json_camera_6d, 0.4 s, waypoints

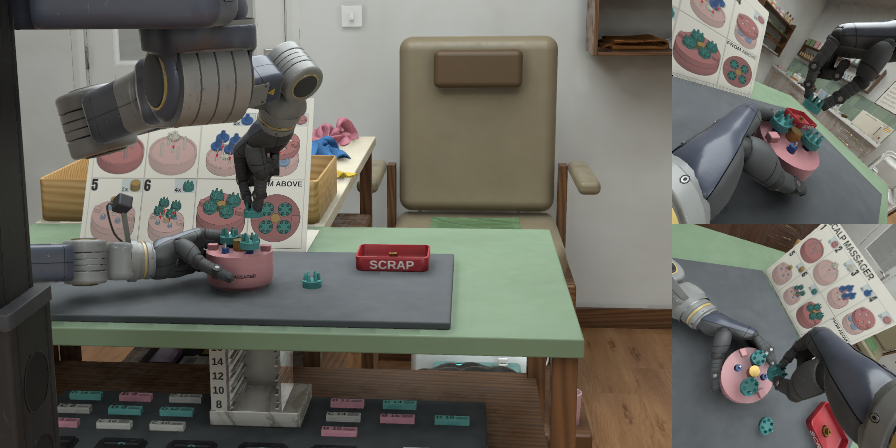R -129 -35 1751, 1 98 19, -50 -16 85, 5, tips 15 33 124, 15 62 125, 6 45 62, -10 43 56, -22 41 51. L -151 57 1754, 95 28 -17, -27 40 -88, 96, tips 15 9 123, 23 -106 124, 5 -103 126, -12 -101 123, -28 -97 106. Base. Camera 485, -1 -98 -22
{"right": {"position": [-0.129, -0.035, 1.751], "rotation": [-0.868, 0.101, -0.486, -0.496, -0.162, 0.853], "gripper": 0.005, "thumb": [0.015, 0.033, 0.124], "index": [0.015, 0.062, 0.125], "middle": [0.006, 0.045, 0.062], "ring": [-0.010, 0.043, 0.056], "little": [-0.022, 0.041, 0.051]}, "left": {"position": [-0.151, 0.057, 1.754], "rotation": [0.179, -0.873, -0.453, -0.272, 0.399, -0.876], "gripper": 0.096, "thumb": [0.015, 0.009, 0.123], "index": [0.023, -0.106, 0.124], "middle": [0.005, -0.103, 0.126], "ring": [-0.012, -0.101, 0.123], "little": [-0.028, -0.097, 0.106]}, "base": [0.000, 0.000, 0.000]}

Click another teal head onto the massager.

{"right": {"position": [-0.129, -0.002, 1.762], "rotation": [-0.767, 0.127, -0.629, -0.642, -0.149, 0.752], "gripper": 0.000, "thumb": [0.017, 0.054, 0.115], "index": [0.019, 0.040, 0.116], "middle": [0.006, 0.045, 0.062], "ring": [-0.010, 0.043, 0.056], "little": [-0.021, 0.041, 0.051]}, "left": {"position": [-0.151, 0.061, 1.755], "rotation": [0.188, -0.876, -0.445, -0.278, 0.387, -0.879], "gripper": 0.084, "thumb": [0.012, -0.001, 0.124], "index": [0.019, -0.099, 0.126], "middle": [0.005, -0.089, 0.126], "ring": [-0.011, -0.096, 0.124], "little": [-0.028, -0.099, 0.105]}, "base": [0.000, 0.000, 0.000]}
